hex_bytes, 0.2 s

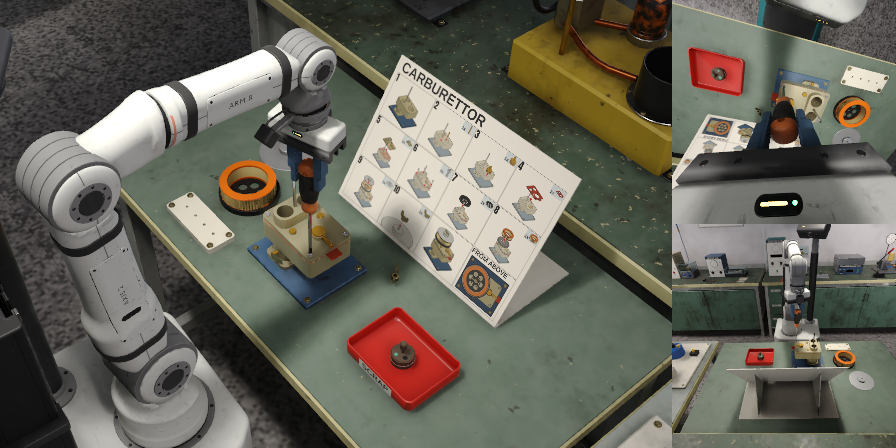R -46 1009 1036, 0 100 -1, -84 0 55, 32. Base. Camera 1292, 0 73 68, 100 0 0

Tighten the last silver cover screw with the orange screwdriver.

8028087F87F0810314FFF800800800
